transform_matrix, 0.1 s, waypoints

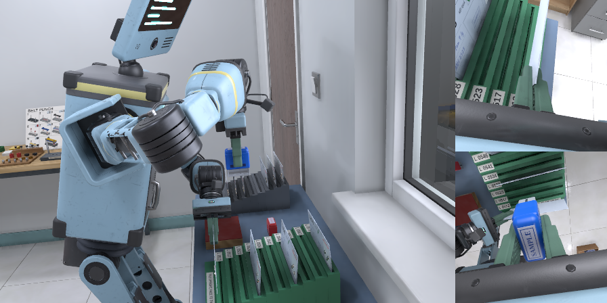R 322 -271 370, 0 2 -100, -1 -100 -2, 26. L 244 -171 111, -2 -77 -64, -100 0 3, 0. Base. Camera 260 -1280 681, 4 96 -27, 99 -6 -8
right matrix: 1.000 -0.007 -0.001 0.322 -0.007 -1.000 0.015 -0.271 -0.001 -0.015 -1.000 0.370; gripper: 0.026
left matrix: 0.022 -0.999 -0.023 0.244 -0.641 0.004 -0.767 -0.171 0.767 0.032 -0.641 0.111; gripper: 0.000
base: 0.000 0.000 0.000

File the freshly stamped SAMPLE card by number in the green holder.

right matrix: 1.000 0.001 0.003 0.322 0.001 -1.000 0.018 -0.271 0.003 -0.018 -1.000 0.370; gripper: 0.000
left matrix: 0.009 -1.000 -0.004 0.251 -0.666 -0.003 -0.746 -0.177 0.746 0.009 -0.666 0.105
